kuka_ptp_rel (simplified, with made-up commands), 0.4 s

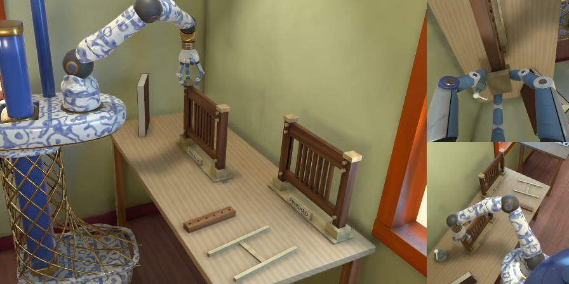R joints 28 49 66 98 130 -66 89, 529 134 1008, 4 0 -100, -81 59 -3, 47, tips 0 -33 146, 28 16 146, -26 15 146. Torso joints 591. Base. Camera 5 -1686 1635, 30 85 -44, 95 -32 4

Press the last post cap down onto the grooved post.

PTP_REL {A1 0.14, A2 -0.27, A3 0.18, A4 0.10, A5 0.23, A6 -0.11, A7 -0.05}
GRIP(52.6)
SET_thumb({thumb_x 0.0, thumb_y -1.3, thumb_z 0.3})
SET_index({index_x 1.8, index_y 1.0, index_z 0.2})
SET_middle({middle_x -3.4, middle_y 2.4, middle_z 0.1})
